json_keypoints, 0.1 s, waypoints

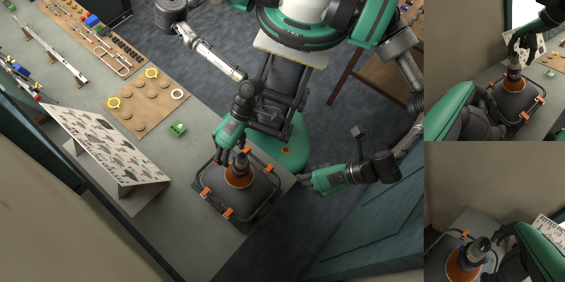R 548 -19 263, 5 13 -99, 95 -32 0, 58, tips 15 10 124, 24 83 125, 6 83 125, -10 40 66, -22 39 59. L 512 198 265, -30 -37 -88, -78 62 1, 21, tips 15 -21 125, 15 -72 125, 6 -43 74, -10 -40 66, -21 -39 60. Base. Camera 932 95 1152, -40 -19 -90, -42 91 0
{"right": {"points": [542.8, -35.1, 381.7, 511.6, -6.7, 262.8, 585.3, -31.6, 263.0], "thumb": [14.7, 10.2, 124.3], "index": [23.8, 83.1, 125.4], "middle": [6.1, 83.0, 125.2], "ring": [-9.8, 40.0, 65.8], "little": [-21.7, 39.4, 59.4]}, "left": {"points": [548.5, 242.9, 370.5, 496.0, 211.1, 265.3, 528.5, 185.4, 265.0], "thumb": [15.0, -21.1, 124.7], "index": [15.1, -71.9, 125.1], "middle": [5.9, -43.2, 74.4], "ring": [-9.7, -40.4, 66.1], "little": [-21.4, -38.8, 59.6]}, "base": [0.0, 0.0, 0.000]}

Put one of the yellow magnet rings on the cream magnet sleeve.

{"right": {"points": [535.8, -88.8, 369.1, 503.8, -62.5, 250.0, 577.7, -85.9, 250.2], "thumb": [14.7, 10.1, 124.3], "index": [23.7, 83.0, 125.4], "middle": [6.1, 82.9, 125.3], "ring": [-9.8, 40.0, 65.9], "little": [-21.4, 39.4, 58.8]}, "left": {"points": [547.2, 241.9, 370.7, 495.0, 210.3, 265.3, 528.0, 184.8, 264.9], "thumb": [14.2, -20.5, 124.5], "index": [14.7, -71.8, 125.9], "middle": [6.7, -43.8, 72.8], "ring": [-9.7, -40.5, 65.2], "little": [-21.0, -39.3, 59.3]}, "base": [0.0, -0.1, 0.000]}
